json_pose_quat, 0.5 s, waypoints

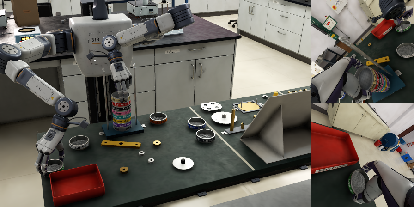R 620 -321 26, -6 -6 -100, 64 -77 1, 74, tips 15 4 125, 24 93 126, 6 93 125, -10 40 60, -21 40 54. L 407 -1 175, 0 9 -100, -100 -2 0, 74, tips 15 -4 125, 24 -93 126, 6 -93 125, -10 -43 56, -22 -42 51. Base. Camera 1772 -300 800, -85 29 -43, 32 95 -1
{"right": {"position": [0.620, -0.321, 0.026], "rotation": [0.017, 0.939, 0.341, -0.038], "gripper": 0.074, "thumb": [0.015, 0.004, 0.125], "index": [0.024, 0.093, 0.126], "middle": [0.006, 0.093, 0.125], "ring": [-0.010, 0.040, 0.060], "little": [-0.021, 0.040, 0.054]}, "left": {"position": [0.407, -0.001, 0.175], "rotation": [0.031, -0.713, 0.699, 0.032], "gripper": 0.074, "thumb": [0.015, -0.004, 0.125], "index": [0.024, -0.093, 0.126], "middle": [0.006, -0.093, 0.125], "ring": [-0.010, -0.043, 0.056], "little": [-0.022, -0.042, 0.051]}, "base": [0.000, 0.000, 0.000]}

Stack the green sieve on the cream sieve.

{"right": {"position": [0.620, -0.321, 0.025], "gripper": 0.059, "thumb": [0.016, 0.026, 0.123], "index": [0.023, 0.083, 0.126], "middle": [0.006, 0.080, 0.124], "ring": [-0.010, 0.041, 0.057], "little": [-0.021, 0.041, 0.051]}, "left": {"position": [0.408, -0.001, 0.175], "gripper": 0.093, "thumb": [0.015, 0.009, 0.124], "index": [0.024, -0.102, 0.126], "middle": [0.006, -0.103, 0.125], "ring": [-0.010, -0.041, 0.060], "little": [-0.021, -0.040, 0.054]}}
